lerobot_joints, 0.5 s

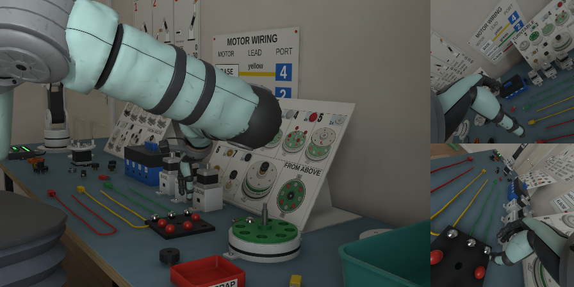R joints 67 36 -66 86 78 -57 25, 542 -14 62, 0 0 -100, 59 81 0, 31, tips 12 17 105, 20 61 106, 6 61 106. L joints 79 90 -43 118 113 -98 81, 479 293 364, -1 0 -100, -100 0 1, 81, tips 13 10 103, 18 -89 104, 3 -90 105. Torso joints 241. Base. Camera -202 -724 339, 76 64 -16, 64 -76 0
{"right_j1.pos": 67.0, "right_j2.pos": 36.0, "right_j3.pos": -65.5, "right_j4.pos": 86.3, "right_j5.pos": 77.8, "right_j6.pos": -56.9, "right_j7.pos": 24.9, "right_grip.pos": 39, "right_thumb_x.pos": 12.4, "right_thumb_y.pos": 17.1, "right_thumb_z.pos": 104.5, "right_index_x.pos": 20.4, "right_index_y.pos": 61.2, "right_index_z.pos": 105.6, "right_middle_x.pos": 5.6, "right_middle_y.pos": 61.3, "right_middle_z.pos": 105.6, "left_j1.pos": 79.2, "left_j2.pos": 89.6, "left_j3.pos": -43.3, "left_j4.pos": 117.9, "left_j5.pos": 113.0, "left_j6.pos": -98.5, "left_j7.pos": 80.7, "left_grip.pos": 100, "left_thumb_x.pos": 12.7, "left_thumb_y.pos": 10.3, "left_thumb_z.pos": 103.3, "left_index_x.pos": 17.8, "left_index_y.pos": -89.0, "left_index_z.pos": 104.3, "left_middle_x.pos": 3.4, "left_middle_y.pos": -89.5, "left_middle_z.pos": 105.2, "t1.pos": 241.1, "forward.pos": 0.0, "left.pos": 0.0, "turn_left.pos": 0.0}

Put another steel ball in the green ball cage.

{"right_j1.pos": 65.3, "right_j2.pos": 34.5, "right_j3.pos": -66.0, "right_j4.pos": 83.7, "right_j5.pos": 76.3, "right_j6.pos": -54.8, "right_j7.pos": 22.7, "right_grip.pos": 25, "right_thumb_x.pos": 12.4, "right_thumb_y.pos": 23.1, "right_thumb_z.pos": 104.5, "right_index_x.pos": 20.4, "right_index_y.pos": 55.2, "right_index_z.pos": 105.6, "right_middle_x.pos": 5.7, "right_middle_y.pos": 55.3, "right_middle_z.pos": 105.6, "left_j1.pos": 79.2, "left_j2.pos": 89.6, "left_j3.pos": -43.3, "left_j4.pos": 117.9, "left_j5.pos": 113.0, "left_j6.pos": -98.5, "left_j7.pos": 80.6, "left_grip.pos": 100, "left_thumb_x.pos": 12.7, "left_thumb_y.pos": 10.3, "left_thumb_z.pos": 103.3, "left_index_x.pos": 17.8, "left_index_y.pos": -89.0, "left_index_z.pos": 104.3, "left_middle_x.pos": 3.4, "left_middle_y.pos": -89.5, "left_middle_z.pos": 105.2, "t1.pos": 241.1, "forward.pos": 0.0, "left.pos": 0.0, "turn_left.pos": 0.0}
